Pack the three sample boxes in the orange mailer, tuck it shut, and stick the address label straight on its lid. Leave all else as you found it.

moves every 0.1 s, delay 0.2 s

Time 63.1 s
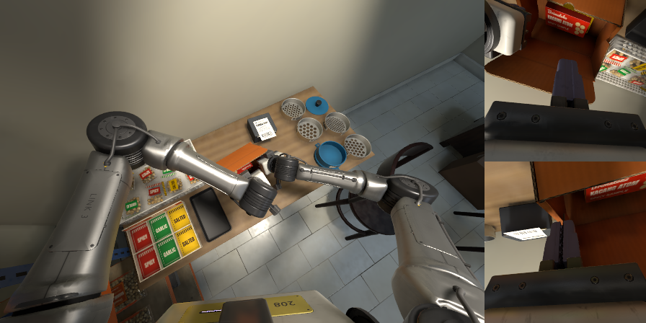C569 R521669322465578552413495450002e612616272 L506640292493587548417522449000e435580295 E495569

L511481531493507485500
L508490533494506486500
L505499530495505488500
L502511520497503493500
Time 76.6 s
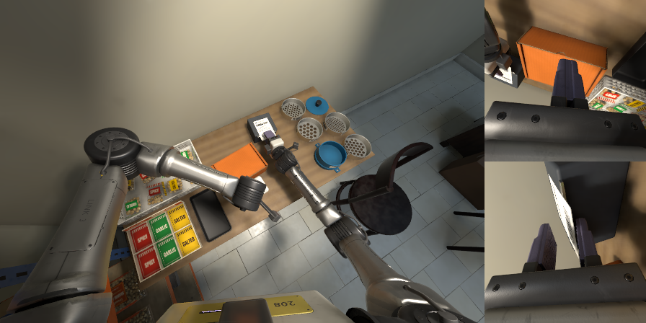C569 R529677357465526590509597476028e585650245 L510651284513596525417524450000e426590292 E495569

hold
hold
hold
hold
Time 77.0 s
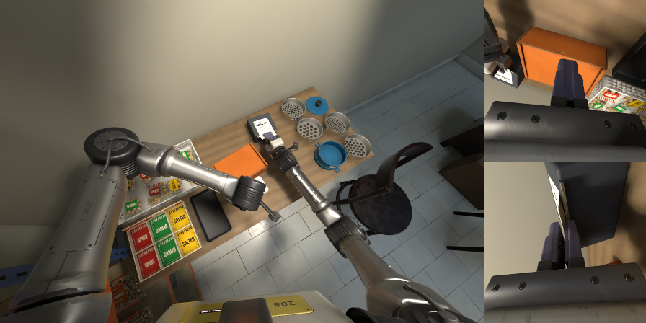C569 R530677357465526590510596476001e585649245 L510651284513596525417524450000e426590292 E495569

hold
R500494501
R500487502
R500483503
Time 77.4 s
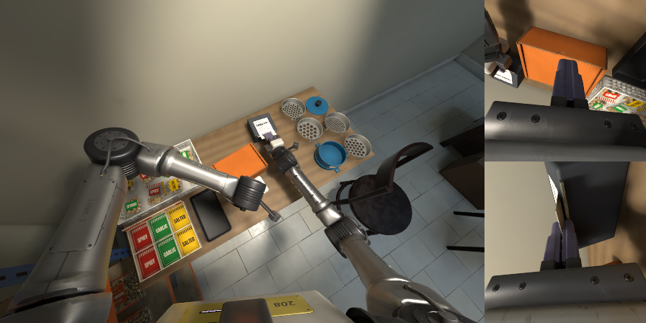C569 R530677357465526590509596475000e585649245 L510651284513596525417524450000e426590292 E495569

R500483502
R499483501
R498481502
R498475505
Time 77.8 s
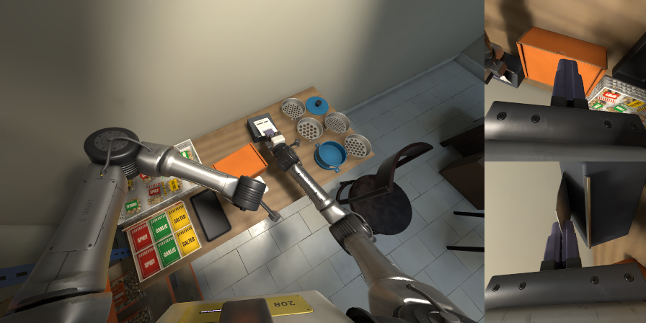C569 R529670357465526590509596475000e588648247 L510651284513596525417524450000e426590292 E495569

R498471505500499500500
R495469502500495500500
R492472498499491500500
R490478492498486499500
